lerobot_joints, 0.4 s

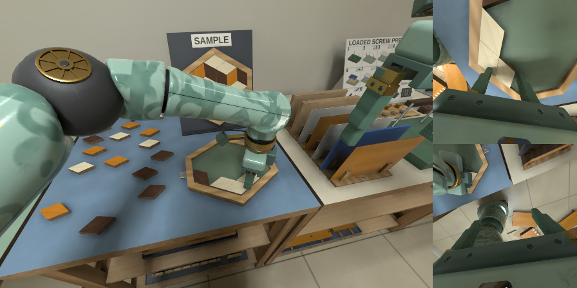R joints 151 60 -94 121 -103 136 -164, 379 -257 280, 0 0 -100, 0 -100 0, 110. L joints 123 -15 -115 71 141 -83 168, 496 -120 37, 0 1 -100, 93 -37 0, 55. Torso joints 184. Base. Camera 222 -6 421, 73 -5 -68, -7 -100 0
{"right_j1.pos": 150.7, "right_j2.pos": 59.5, "right_j3.pos": -94.0, "right_j4.pos": 121.3, "right_j5.pos": -102.8, "right_j6.pos": 136.0, "right_j7.pos": -164.3, "right_grip.pos": 100, "left_j1.pos": 123.1, "left_j2.pos": -14.6, "left_j3.pos": -115.3, "left_j4.pos": 70.5, "left_j5.pos": 140.6, "left_j6.pos": -83.0, "left_j7.pos": 168.3, "left_grip.pos": 50, "t1.pos": 184.1, "forward.pos": 0.0, "left.pos": 0.0, "turn_left.pos": 0.0}

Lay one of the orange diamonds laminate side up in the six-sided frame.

{"right_j1.pos": 150.7, "right_j2.pos": 59.5, "right_j3.pos": -94.0, "right_j4.pos": 121.3, "right_j5.pos": -102.8, "right_j6.pos": 136.0, "right_j7.pos": -164.3, "right_grip.pos": 100, "left_j1.pos": 123.7, "left_j2.pos": -13.8, "left_j3.pos": -114.9, "left_j4.pos": 71.2, "left_j5.pos": 141.0, "left_j6.pos": -83.6, "left_j7.pos": 167.9, "left_grip.pos": 50, "t1.pos": 184.1, "forward.pos": 0.0, "left.pos": 0.1, "turn_left.pos": 0.0}
